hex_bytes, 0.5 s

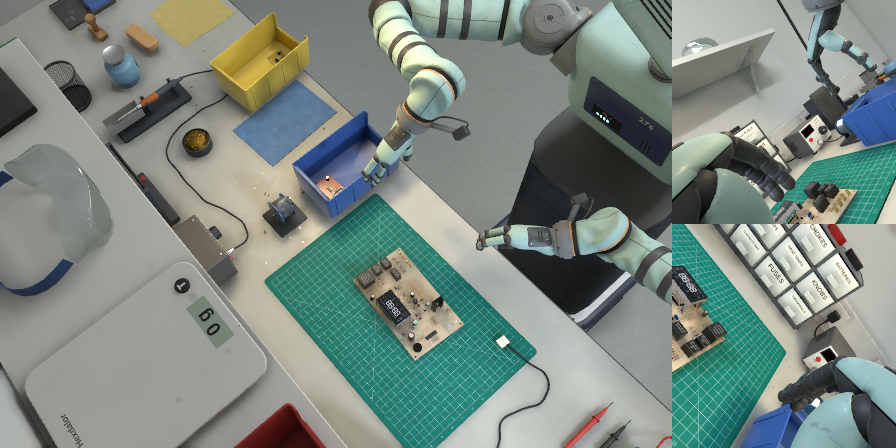R 23 1041 619, -7 99 9, -80 0 -60, 69, tips 13 -2 105, 18 79 107, 3 81 105. L 206 1083 477, -55 82 16, 84 54 10, 37, tips 12 -15 104, 18 -64 105, 4 -64 105. Camera 1197, -7 90 44, 100 8 0

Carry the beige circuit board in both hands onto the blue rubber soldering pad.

BD4A5193180678A8255F880080980080180280B8007FA800803ACB8B2AF59D1B17868800800800800800800800800800
